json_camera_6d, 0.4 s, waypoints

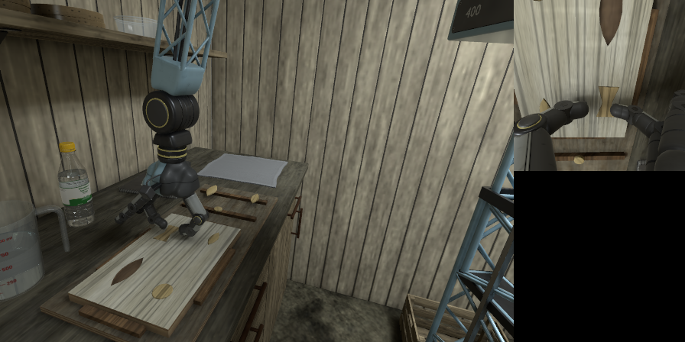R -197 138 637, -10 93 36, -95 -20 25, 33, tips 0 -29 158, 30 123 159, 0 27 160, -30 119 162. Camera 402, 5 -94 -34
{"arm": {"position": [-0.197, 0.138, 0.637], "rotation": [-0.300, 0.315, -0.901, -0.949, -0.200, 0.246], "gripper": 0.033, "thumb": [0.000, -0.029, 0.158], "index": [0.030, 0.123, 0.159], "middle": [0.000, 0.027, 0.160], "ring": [-0.030, 0.119, 0.162]}}

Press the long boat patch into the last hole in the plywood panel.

{"arm": {"position": [-0.186, 0.078, 0.670], "rotation": [-0.277, 0.312, -0.909, -0.955, -0.192, 0.225], "gripper": 0.033, "thumb": [0.000, -0.030, 0.158], "index": [0.030, 0.125, 0.156], "middle": [0.000, 0.027, 0.160], "ring": [-0.030, 0.124, 0.157]}}
